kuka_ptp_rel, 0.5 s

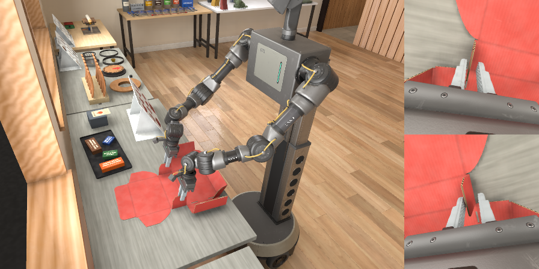R joints 41 6 -40 53 -50 -63 86, 617 -129 76, 24 -2 -97, -9 -100 0, 26. L joints 40 2 -29 48 -38 -65 56, 640 126 75, 24 -2 -97, -9 -100 0, 20. Torso joints 924. Base. Camera 1019 1047 1125, -38 -73 -57, -90 45 3

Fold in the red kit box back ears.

R: PTP_REL {A1 3.57, A2 -3.19, A3 0.04, A4 -12.61, A5 3.22, A6 4.39, A7 -5.90}
R: GRIP(0.3)
L: PTP_REL {A1 5.61, A2 -3.59, A3 0.45, A4 -16.18, A5 4.07, A6 5.26, A7 -6.52}
L: GRIP(0.3)
